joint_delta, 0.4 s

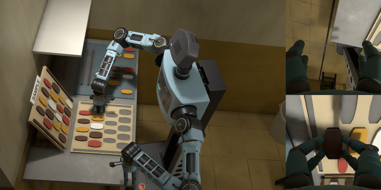R joints 61 50 -96 103 63 -68 -18, 406 -199 41, 0 0 -100, 22 98 0, 33, tips 19 -25 131, 19 24 131, -19 24 131, -19 -25 131. L joints 35 80 -55 136 -110 83 -35, 322 271 171, 0 0 -100, 0 -100 0, 112, tips 19 66 131, 19 -66 131, -19 -66 131, -19 66 131. Torso joints 800. Base. Camera 524 829 1628, -20 -55 -81, -97 20 11

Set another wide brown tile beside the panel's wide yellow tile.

R488490496480492514496485t500505499i500493498m500493498r500509498 B500500500
